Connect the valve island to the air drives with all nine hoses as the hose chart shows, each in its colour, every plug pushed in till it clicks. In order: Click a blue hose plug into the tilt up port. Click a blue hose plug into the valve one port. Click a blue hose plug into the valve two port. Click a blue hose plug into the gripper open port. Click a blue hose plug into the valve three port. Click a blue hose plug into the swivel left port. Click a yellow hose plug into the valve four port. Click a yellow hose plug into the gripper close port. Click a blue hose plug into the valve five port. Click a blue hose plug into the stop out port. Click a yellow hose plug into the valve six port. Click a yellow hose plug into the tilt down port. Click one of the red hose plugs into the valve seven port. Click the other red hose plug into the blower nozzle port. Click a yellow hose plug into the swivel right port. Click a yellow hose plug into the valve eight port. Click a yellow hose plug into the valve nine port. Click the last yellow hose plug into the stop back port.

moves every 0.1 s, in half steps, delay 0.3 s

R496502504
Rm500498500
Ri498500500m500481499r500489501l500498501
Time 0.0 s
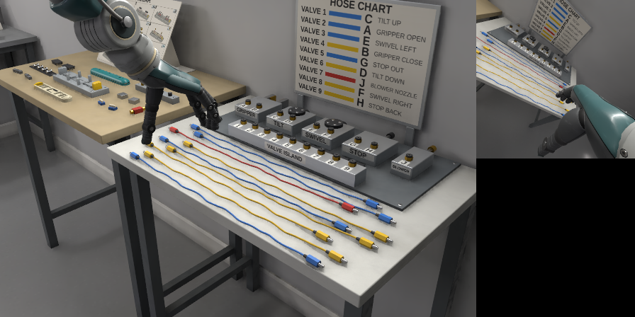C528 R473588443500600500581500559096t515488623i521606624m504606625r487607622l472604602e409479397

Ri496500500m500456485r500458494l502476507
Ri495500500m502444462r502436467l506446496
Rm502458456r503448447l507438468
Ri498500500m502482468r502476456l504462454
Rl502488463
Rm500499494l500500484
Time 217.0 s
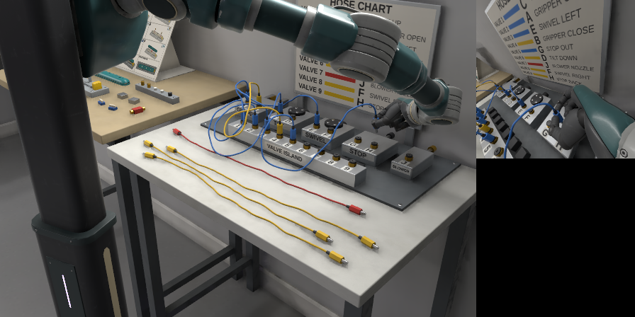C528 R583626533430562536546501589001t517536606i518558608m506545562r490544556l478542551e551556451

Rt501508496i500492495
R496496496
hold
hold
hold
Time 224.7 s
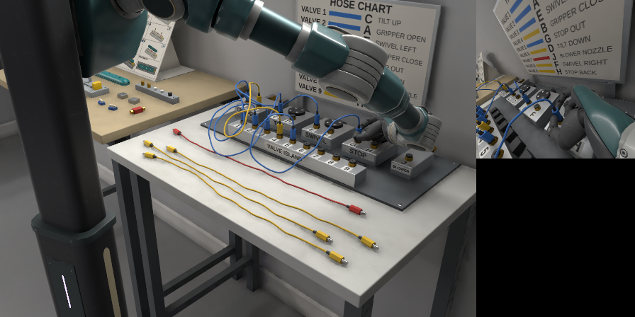C528 R574636538428555542546492589005t520534606i520561608m506545562r490544556l479543549e547566455

Rm500500506r501497505l499498511
R492494496t498497499i499501500m500500505r501497504l499499510
R498472490m500499505r500499504l499499509
R502444474498502496500t499498500r499500503l499500507
R504418452492506484500l500500501
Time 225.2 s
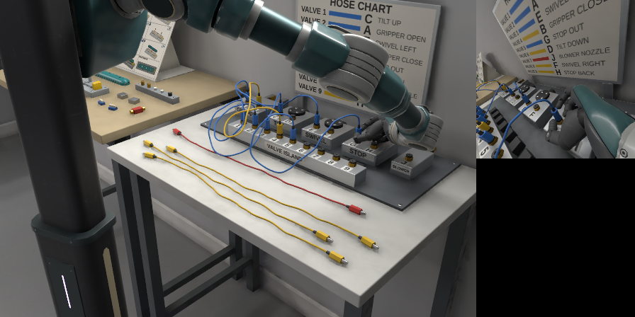C528 R575636537428555542546493588013t518528607i518567607m506544570r491541562l479539556e548565454

R493416430484510472500m500500501
R483428414478512462500r500500501l501500498
R477450406474514456500t500501500l501500496
R473470404472514454500t501505498i501496498m500500499r500500499
R473484406470512456500t500502500i500498501m499500500r500501500
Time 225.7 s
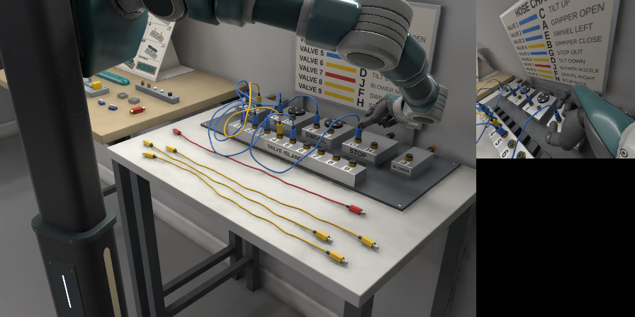C528 R575620526439568540550494587016t517525607i517568607m506543574r490540565l478539563e551546438

R475490410468512456500t500504499i500497499m500500499l500500499
R477494412466512456500t501509497i501492497m500500497r500501498l500500498
R477496414466512456500t500499500i500499500m500500501r500500501l501500500
R477496414466512456500t501503499i501495499m500500499r500500499l500500499e466460470
R479498416464512458500t500495502i499504502m500500502r500499501l500500501e474466482
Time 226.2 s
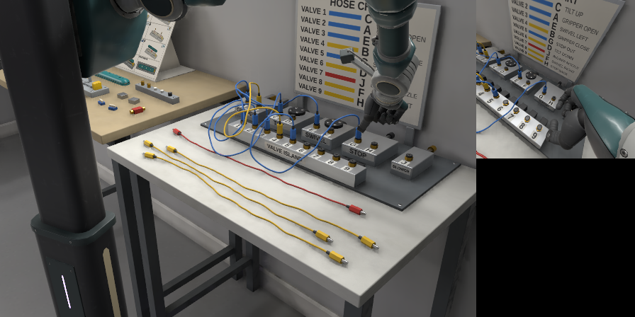C528 R570615500477595521558496581011t517529606i518565607m506543573r490541566l479539559e543512422

R479500416462512458500t500498501e482474490
R479504414462512458500r500500501e492486496
R477510408462512460500i500501501
R477520406460512462500
R477538408460512462500
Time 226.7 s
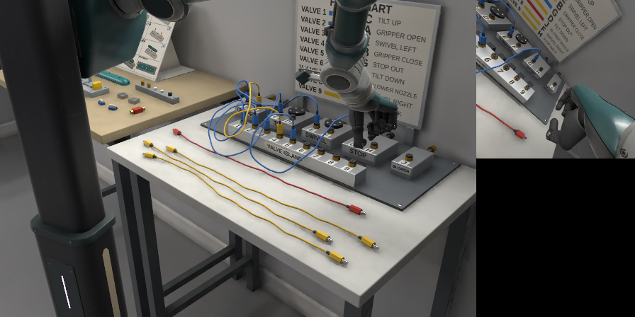C528 R566614475517598488566498575010t518530606i518565607m506543574r490540566l479539559e534502414

R479562412460512464500
R481580426468510472500
R486586444482506486500
R488580462492504496500
R490564474
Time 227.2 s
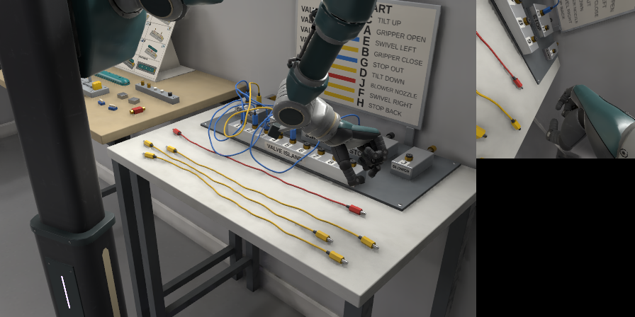C528 R562623449543577453573500568010t518529606i518565608m506543574r490540566l479539560e540510418

R492542484
R496518494
hold
hold
hold
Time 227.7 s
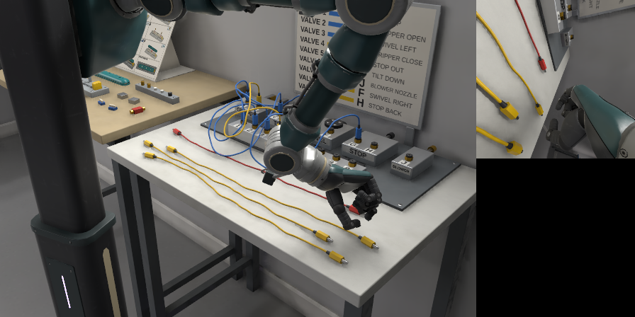C528 R560639441545572448575501566010t518529606i518565608m506543574r490540566l479539560e547529425

hold
hold
R500500502
hold
R498500502
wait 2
R502516502500506498500
R508532504502512496500
R510540504502514498500
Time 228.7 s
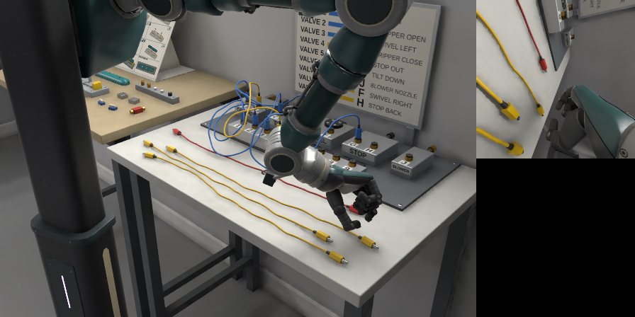C528 R560640441545572448575501566010t518529606i518565608m506543574r490540566l479539560e547529425

R506538502500510498500
R502532502
R498522502500502500500
R498512500
hold
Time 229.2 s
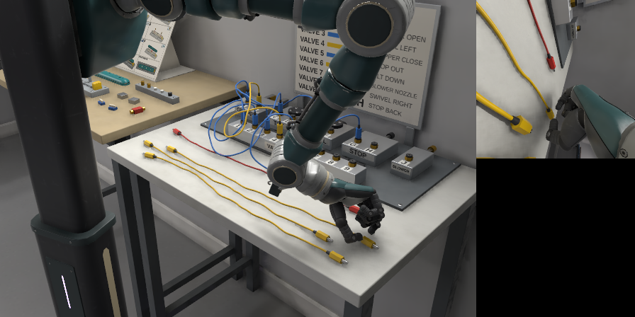C528 R562648441542572444580499559010t518529606i518565608m506543574r490540566l479539560e548537429

hold
R498498500
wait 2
R498502500
R498510500
R498512500
R496510500
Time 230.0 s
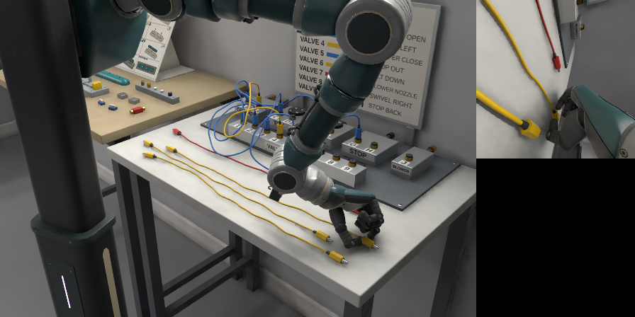C528 R562651442541572444581499559010t518529606i518565608m506543574r490540566l479539560e549540430

Rt500504501i500496501
R496508500
R496506500t501504501
Ri500495500
Rt501502500
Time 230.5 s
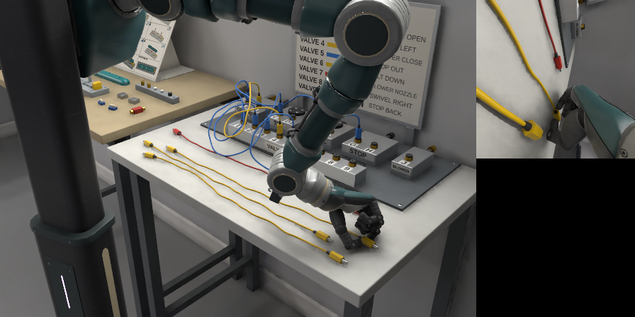C528 R562651441542572444581499559009t517530606i518565607m506543574r490540566l479539560e549542431

Ri501495500
Ri500500501
R494506500t502504498i501494498m500500499r500500499l500500499
Rt502510494i502488494m500500497r500500497l500500497
Rt503515491i504483490l501500497
Rm500500497r500500497
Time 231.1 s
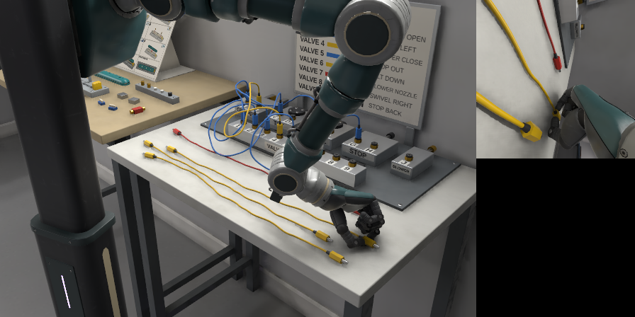C528 R562651442542572445581499559004t517534606i518562607m506543574r490540566l479539560e549541431

R494504500t502515492i503484492m500500497r500500497l501501498
Rm500500497l501501498
Rm500500497r500500497l500500498
Rm500500497r500500497l500500498
R494490502
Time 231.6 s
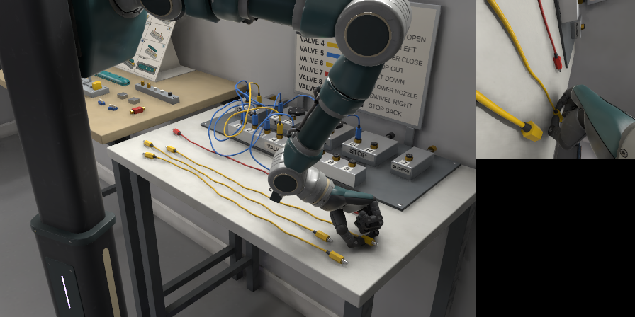C528 R562651442541572444581499559000t517536604i518559606m506543570r490540562l479539556e549541431

R494466506i502484491m500500497r500501497l500501498
R496438520t501513493i501486492l500501498
R494420546500496500500t501508496i501490495m500501498
R493416570506492504500t501505498i499494497m500501498r499501498l500501498
R493418582516486512500t502506497i497493496
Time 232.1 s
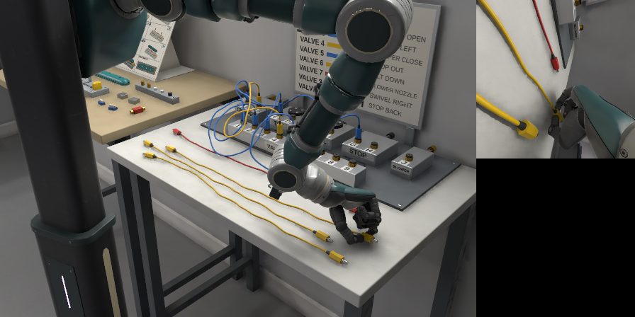C528 R562650442541572444581499559000t518537605i520559607m506543566r490540559l479540553e548539429

R493426582526484522500t501508496i499491495m500501499r499501499
R493432574534482532500t501511494i501490494r500502500
R493436566538482538500t501513493i502488493
R494440558540484542500t502514492i503487492
R496446554538484544500t501516491i503485491
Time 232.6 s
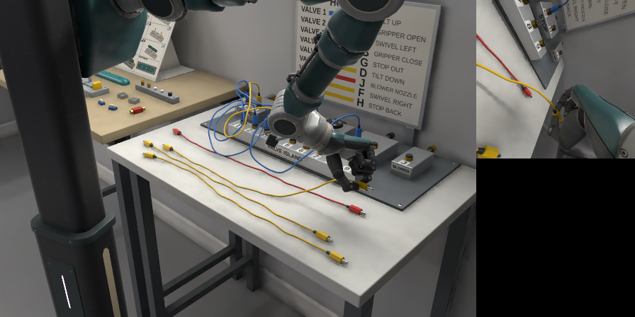C528 R561628460539581456575500566001t518535606i519559607m506544562r490542556l478542550e545521422

R498450552538484544500
R500454552536484546500t501517490i503484490
R500458552534486548500
R498464554534486548500
R498472556532486548500
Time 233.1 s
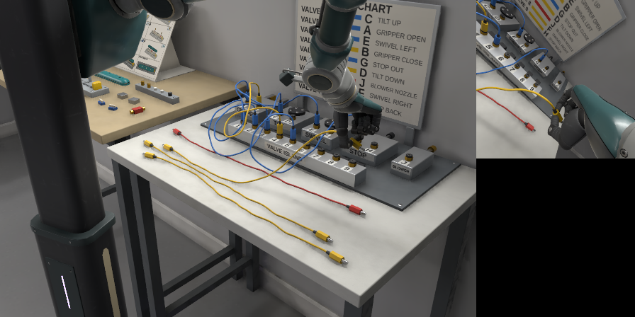C528 R559614478509599492564500577001t518536605i519559607m506545562r490543556l478542550e533500413

R496480560530484548500
R493488564528484550500t502514492i502485491
R491498568528484550500t501510495i500488494r500500499
R487510574526484550500t501506497i501492496l500501500
R483526582520482544500
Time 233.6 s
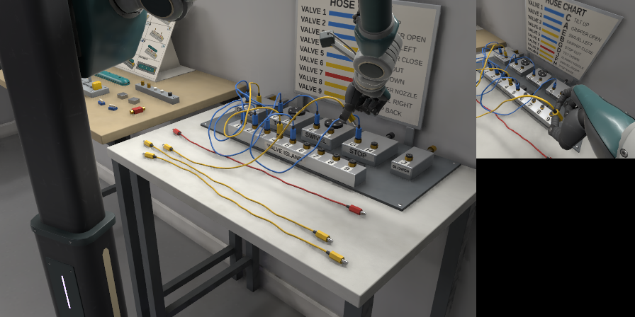C528 R557605494466592520552501585000t518537605i520559607m506545562r490543556l478542550e535499417

R479550588514480534500
R479568582508484520500t500508496i501491495
R481576568502490508500
R484570550500494500500t501510495i502490494
R488558532t501512494i502488493
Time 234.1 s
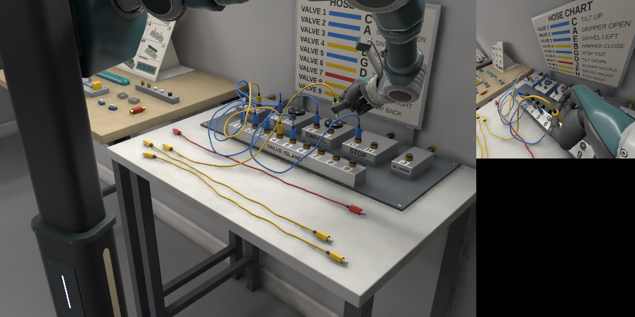C528 R553609515429564528537501593002t518536606i519559607m506545562r490543555l478542550e548524427

R494538518t501514493i503486492l501499501
R496518506t501513493i502487493
Rt501508496i502491496
R498498498i500492496
hold
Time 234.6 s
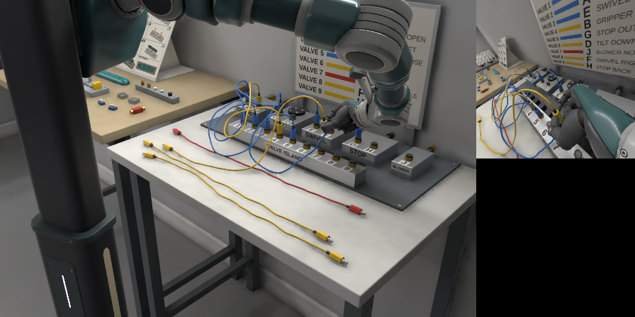C528 R550626527425561525532501595001t518536606i518559607m506545562r490543555l478542550e550546436

hold
hold
R496498498
hold
hold
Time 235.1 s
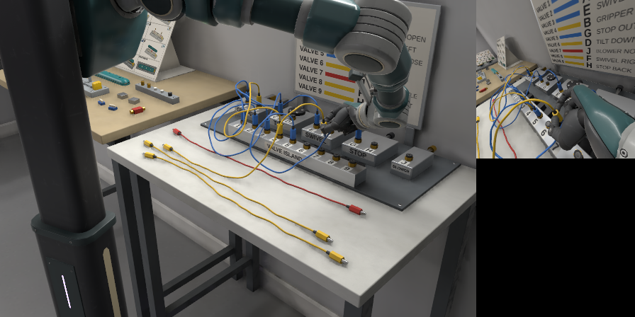C528 R550626528425562525532501595002t518535606i519558608m506545562r490543555l478541551e550547436

R498498498
hold
hold
hold
hold
hold
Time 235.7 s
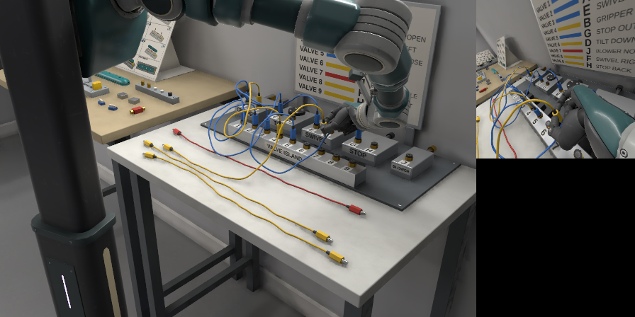C528 R550626527425562525532501595002t518535606i519558608m506545562r490543555l478541551e550546436

R482502502504500504500
R466506506508500506500
R456512508510498508500
R458516508508498508500
R470516506506500504500
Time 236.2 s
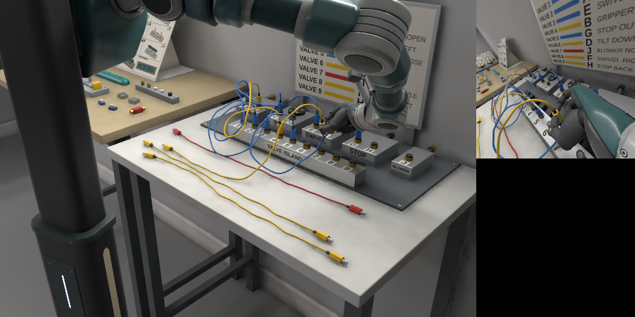C528 R548627528424560526532500595002t518535606i519558608m506545562r490543555l478541551e550547436

R480514504
R490508500
hold
R498500498
hold
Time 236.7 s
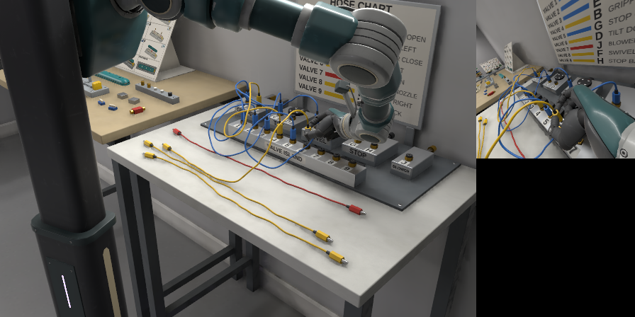C528 R540631530422555529532496595002t518535606i519558608m506545562r490543555l478541551e549552437

hold
hold
hold
hold
hold
hold
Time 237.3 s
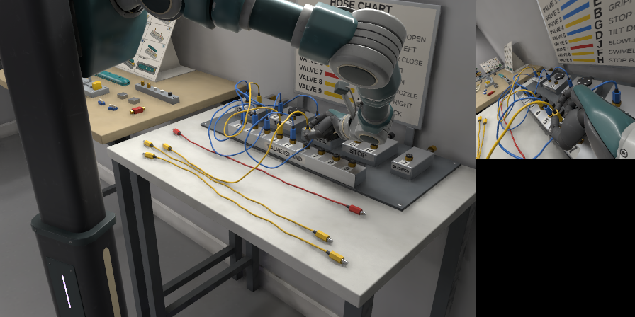C528 R540631530422555529532496595002t518535606i519558608m506545562r490543555l478541551e549552437

R496500498
R496502498
R494504500
R494506502
R494508504
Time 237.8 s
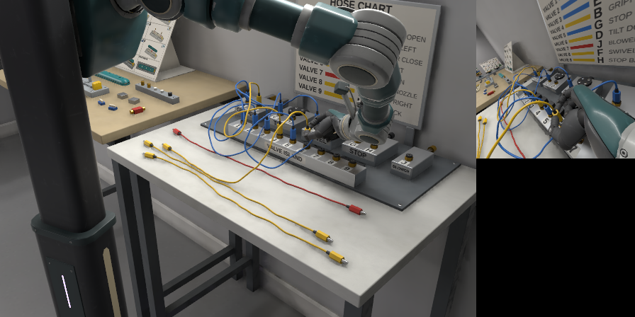C528 R540631529422555529532496595002t518535606i519558608m506545562r490543555l478541551e549552437

R496508504
R496508502t501509496i501491496
R498508500
R500510500t501511495i501489495
R498512500t501513493i502488493
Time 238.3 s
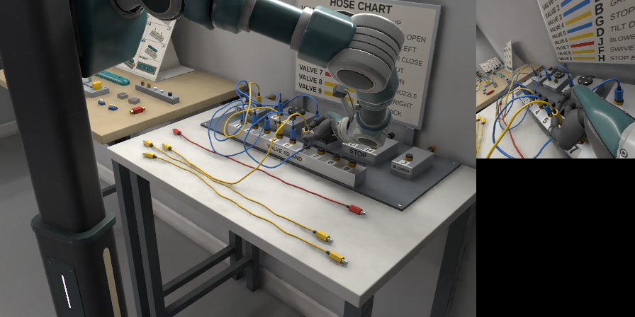C528 R539633530422555529532496595002t518535606i519558607m506545562r490543555l478541551e548554438

R498498500t501515492i502486492
R496496498
Rt500516492
Ri500486491
hold
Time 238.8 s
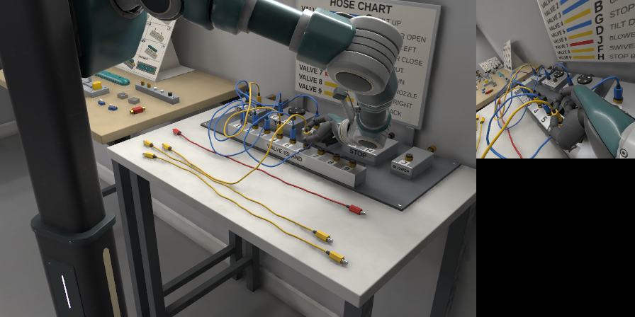C528 R540634530422555528532496595001t519535606i522557607m506545562r490543555l478541551e548555439

hold
R498498500502500498500t502517491i501485491
R496500500502500494500t502518489i501483489
R496506498
R496512496t501514492i502486492
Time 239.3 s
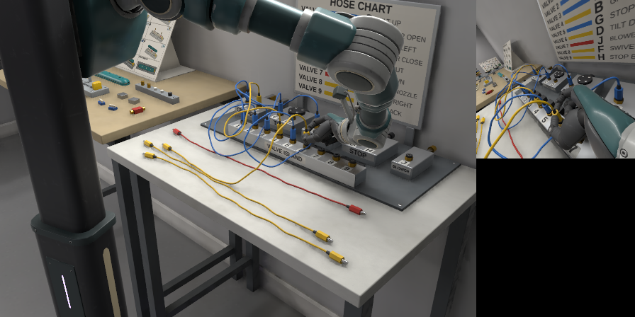C528 R540634530422555529532496595001t518536606i521558608m506545562r490543555l478541551e548555438

R496516494t501515492
R496520494t500517491i502484491
R496522492t500518490i501483490
R496522492
R496520494i503482489
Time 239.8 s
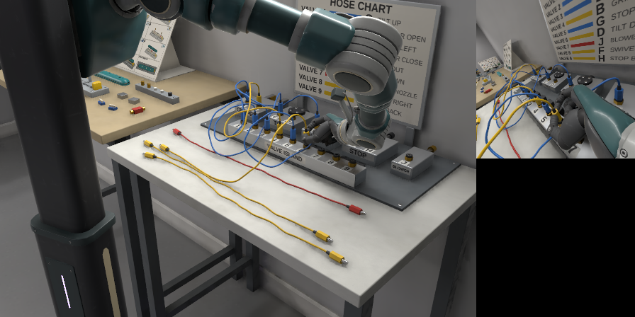C528 R540635530423557529532494595000t520536605i521558607m506545562r490543555l478541551e548555438

R494518494
hold
hold
hold
R496510494t500515492i504484490m500500501r500500501
R496502494t499506498i502493495m500499505r500497503l501499503
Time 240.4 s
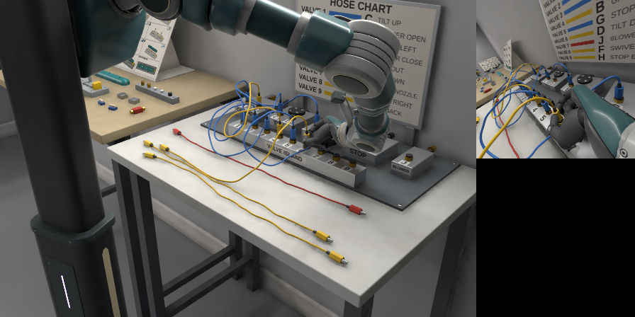C528 R540636531423557530532493595000t520537605i518558608m506545562r490543555l478541551e548557439

Rt498495502i500504499m500499506r500496506l501498507
R494502494t498493500i499508499m500498508r500498509
R494502496t497490502i498508500m500499508
Ri499507500m500500506l500499502
Rt500497501i500502500r500500502l500500502
Ri500499500
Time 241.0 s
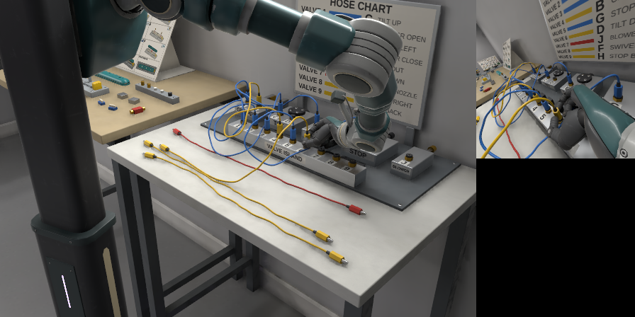C528 R539636530423557529532495595007t518532605i518564607m506543570r490540563l479539557e548556438

R496498500l500500501
hold
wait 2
R506474496t500498500i500502500
R516446492500498500500
R520418492500490500500t499498500
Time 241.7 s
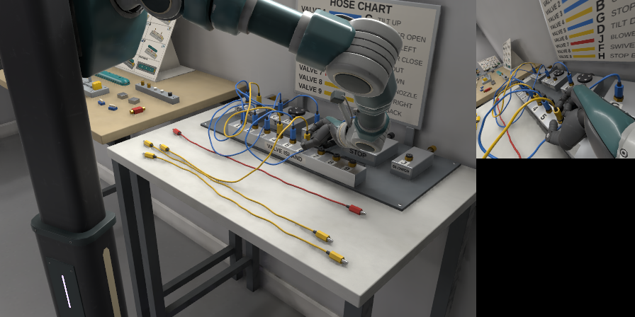C528 R539636530423557529532495595013t518527606i517567608m506543574r490540566l479539560e548556438

R510404494500476500500
R482404504500462498500
R452416512500450492500t500503500i500497500
R432444519500448482500t500502499i500498499
R426468525500452470500t501508497i501493497m500500497r500501498l500500498
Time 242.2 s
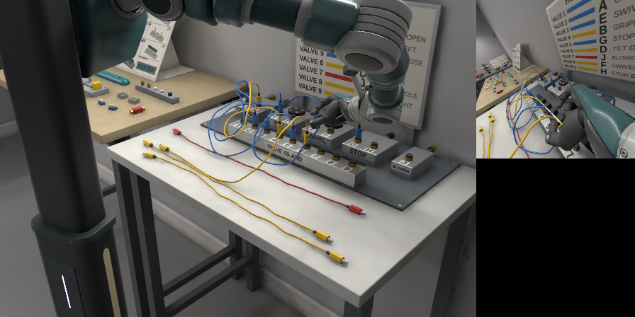C528 R542618528420557520520494598016t517525606i517569608m506543574r490540566l479539560e550546436

R426484527504456464500t500501500i500499500m499500500r499500500l501500500
R430488527508456462500t501504499i501495499m500500499r500500499l500500499
R434492527512456464500t500498502i500501502m500500502r500500501l500500501
R436492527516458464500t500501500i500497500m501500500
R438494524518458464500t499498501i499502501m500500501
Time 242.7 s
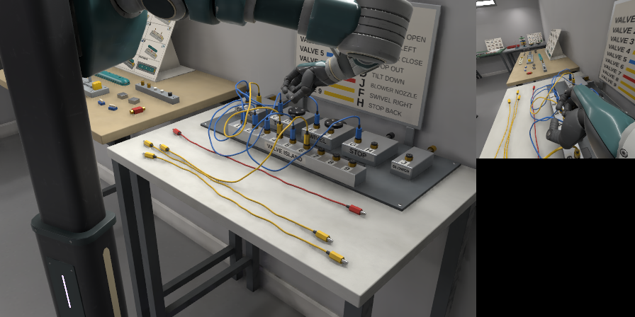C528 R525608533434574487475495597009t517530605i518564606m506543573r490540565l479539559e552545441

R438496520520458464500t500499500
R438496518524458468500
R438496516528458470500
R440496514530460472500
R438496514530460474500
